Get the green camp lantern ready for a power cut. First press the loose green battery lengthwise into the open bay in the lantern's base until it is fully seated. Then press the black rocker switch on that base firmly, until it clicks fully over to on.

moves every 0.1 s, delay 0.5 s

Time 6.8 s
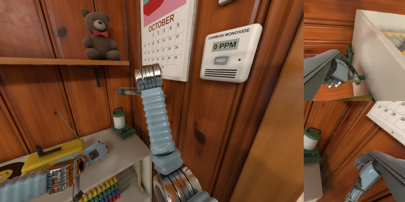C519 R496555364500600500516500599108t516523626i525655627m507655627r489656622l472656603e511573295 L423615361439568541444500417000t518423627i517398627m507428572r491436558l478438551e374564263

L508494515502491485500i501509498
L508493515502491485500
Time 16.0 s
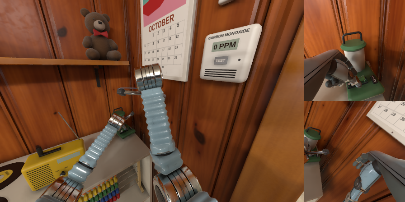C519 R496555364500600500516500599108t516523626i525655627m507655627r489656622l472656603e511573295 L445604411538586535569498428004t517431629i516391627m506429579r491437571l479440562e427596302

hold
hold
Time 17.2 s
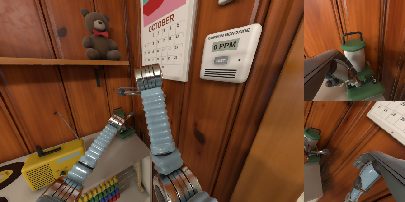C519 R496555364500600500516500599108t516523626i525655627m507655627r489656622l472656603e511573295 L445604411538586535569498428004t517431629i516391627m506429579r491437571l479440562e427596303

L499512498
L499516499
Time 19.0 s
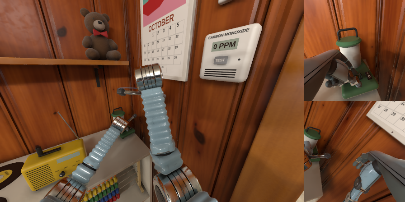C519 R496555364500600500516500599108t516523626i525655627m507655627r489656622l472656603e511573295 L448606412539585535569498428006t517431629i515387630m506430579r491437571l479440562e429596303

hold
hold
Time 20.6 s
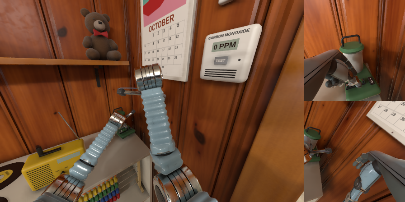C519 R496555364500600500516500599108t516523626i525655627m507655627r489656622l472656603e511573295 L447601411539585535569498428005t517431629i516391628m506429579r491437571l479440562e428595304

hold
hold
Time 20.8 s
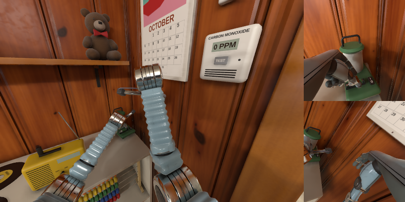C519 R496555364500600500516500599108t516523626i525655627m507655627r489656622l472656603e511573295 L447601411539585535569498428005t517431629i516391628m506429579r491437571l479440562e428595304

hold
hold
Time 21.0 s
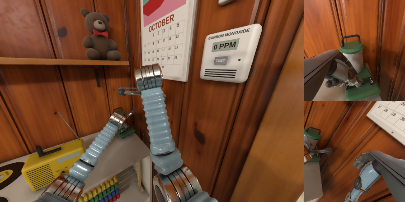C519 R496555364500600500516500599108t516523626i525655627m507655627r489656622l472656603e511573295 L447601411539585535569498428005t517431629i516391628m506429579r491437571l479440562e428595304

hold
hold
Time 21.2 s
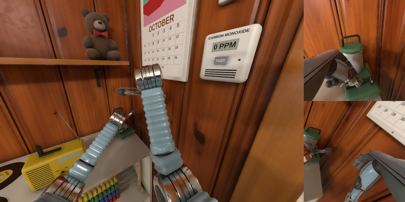C519 R496555364500600500516500599108t516523626i525655627m507655627r489656622l472656603e511573295 L447601411539585535569498428005t517431629i516391628m506429579r491437571l479440562e428595304

hold
hold
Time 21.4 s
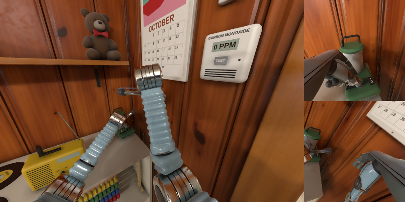C519 R496555364500600500516500599108t516523626i525655627m507655627r489656622l472656603e511573295 L447601411539585535569498428005t517431629i516391628m506429579r491437571l479440562e428595304

hold
hold
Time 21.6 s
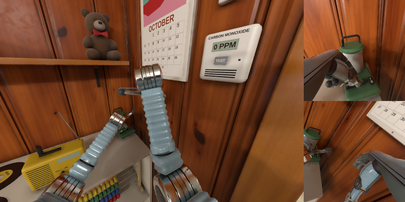C519 R496555364500600500516500599108t516523626i525655627m507655627r489656622l472656603e511573295 L447601411539585535569498428005t517431629i516391628m506429579r491437571l479440562e428595304

hold
hold
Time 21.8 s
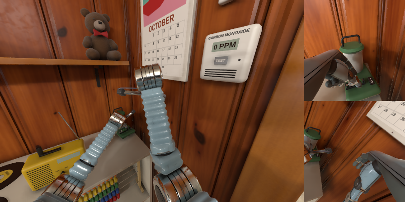C519 R496555364500600500516500599108t516523626i525655627m507655627r489656622l472656603e511573295 L447601411539585535569498428005t517431629i516391628m506429579r491437571l479440562e428595304

hold
hold
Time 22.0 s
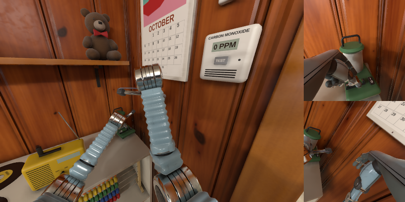C519 R496555364500600500516500599108t516523626i525655627m507655627r489656622l472656603e511573295 L447601411539585535569498428005t517431629i516391628m506429579r491437571l479440562e428595304

hold
hold
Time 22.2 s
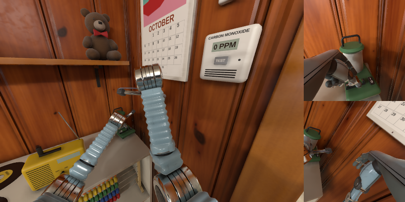C519 R496555364500600500516500599108t516523626i525655627m507655627r489656622l472656603e511573295 L447601411539585535569498428005t517431629i516391628m506429579r491437571l479440562e428595304

hold
hold
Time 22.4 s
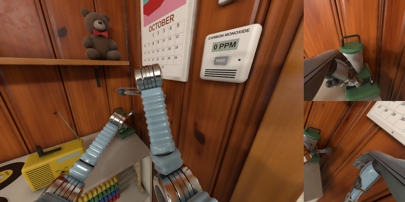C519 R496555364500600500516500599108t516523626i525655627m507655627r489656622l472656603e511573295 L447601411539585535569498428005t517431629i516391628m506429579r491437571l479440562e428595304

hold
hold
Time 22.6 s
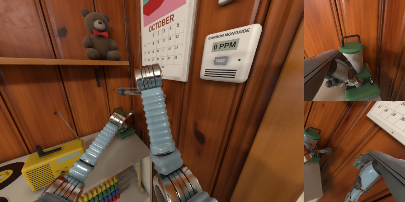C519 R496555364500600500516500599108t516523626i525655627m507655627r489656622l472656603e511573295 L447601411539585535569498428005t517431629i516391628m506429579r491437571l479440562e428595304

hold
hold
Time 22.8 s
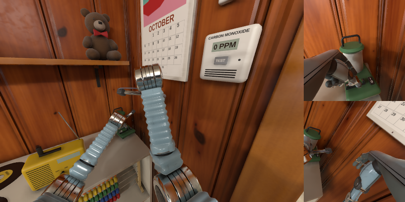C519 R496555364500600500516500599108t516523626i525655627m507655627r489656622l472656603e511573295 L447601411539585535569498428005t517431629i516391628m506429579r491437571l479440562e428595304

hold
hold
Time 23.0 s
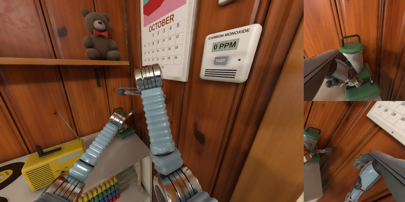C519 R496555364500600500516500599108t516523626i525655627m507655627r489656622l472656603e511573295 L447601411539585535569498428005t517431629i516391628m506429579r491437571l479440562e428595304

L496507496
L493515493
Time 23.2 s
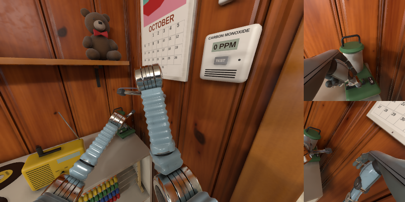C519 R496555364500600500516500599108t516523626i525655627m507655627r489656622l472656603e511573295 L447601411539585535569498428005t517431629i516391628m506429579r491437571l479440562e428595304

L493515493
L495513495
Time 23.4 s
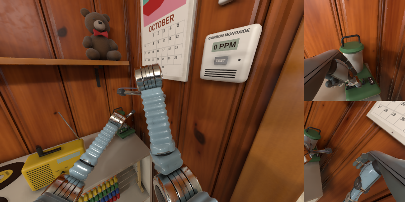C519 R496555364500600500516500599108t516523626i525655627m507655627r489656622l472656603e511573295 L447601411539585535569498428005t517431629i516391628m506429579r491437571l479440562e428595304

L498511497
L499511499
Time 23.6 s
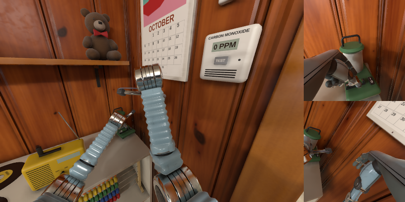C519 R496555364500600500516500599108t516523626i525655627m507655627r489656622l472656603e511573295 L446602411539585535569498428005t517431629i516391628m506429579r491437571l479440562e428595304

L500512500i500501500
L500515500
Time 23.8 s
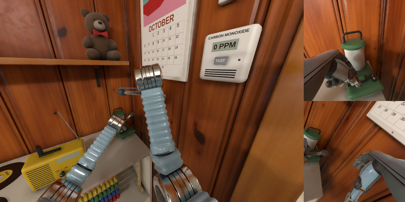C519 R496555364500600500516500599108t516523626i525655627m507655627r489656622l472656603e511573295 L445606409539585535569498428005t517431629i516391628m506429579r491437571l479440562e427597302

hold
hold
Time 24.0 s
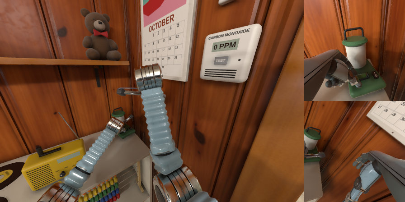C519 R496555364500600500516500599108t516523626i525655627m507655627r489656622l472656603e511573295 L444608409539585535569498428004t517431629i516391628m506429579r491437571l479440562e426598300

L501511499i499498502
Li499498503
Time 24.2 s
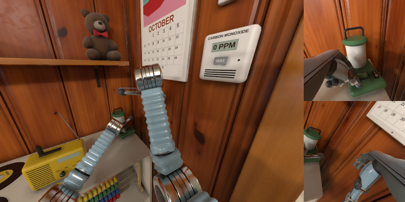C519 R496555364500600500516500599108t516523626i525655627m507655627r489656622l472656603e511573296 L443609409539585536569499428004t517431629i516392627m506429579r491437571l479440562e425599299

L501506500
L502500500i499498503
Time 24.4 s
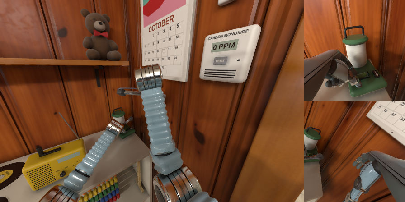C519 R496555364500600500516500599108t516523626i525655627m507655627r489656622l472656603e511573296 L443610409539585537569500428003t517431629i517393626m506429579r491437571l479440562e426600299

L504492502i499498502
L506483504i499498502
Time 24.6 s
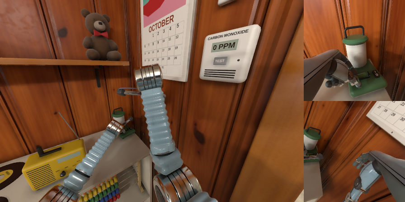C519 R496555364500600500516500599108t516523626i525655627m507655627r489656622l472656603e511573296 L443610409539585537569500428003t517431629i517393626m506429579r491437571l479440562e425600299

L506479506i500500499
L505483506i500501499
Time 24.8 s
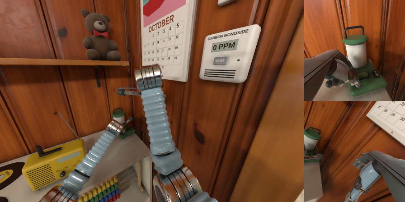C519 R496555364500600500516500599108t516523626i525655627m507655627r489656622l472656603e511573296 L443610409539585536569500428003t517431629i517393627m506430579r491437571l479440562e425600299

L504490504
L502496501
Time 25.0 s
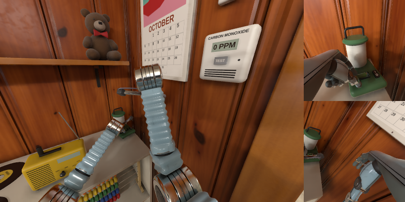C519 R496555364500600500516500599108t516523626i525655627m507655627r489656622l472656603e511573295 L443609409539585535569499428004t517431629i516392628m506430579r491437571l479440562e426599299

hold
hold
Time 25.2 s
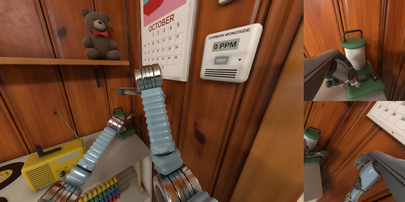C519 R496555364500600500516500599108t516523626i525655627m507655627r489656622l472656603e511573295 L445604410539585535569498428004t517431629i516390629m506429579r491437571l479440562e427596302

hold
hold
